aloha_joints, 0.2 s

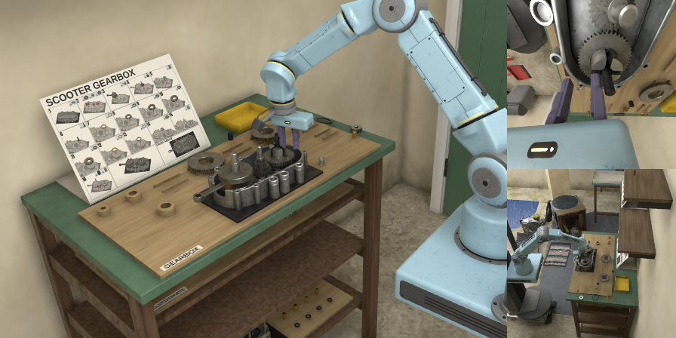R joints 13 40 27 92 -38 63 85, 609 46 117, 0 0 -100, 99 17 0, 28. Torso joints 491. Camera -304 1112 847, 60 -62 -50, -75 -66 -8
[0.223, 0.690, 0.475, 1.608, -0.668, 1.093, 1.492, 0.39, 0.491]

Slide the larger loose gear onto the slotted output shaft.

[0.228, 0.653, 0.480, 1.588, -0.660, 1.156, 1.450, 0.39, 0.491]
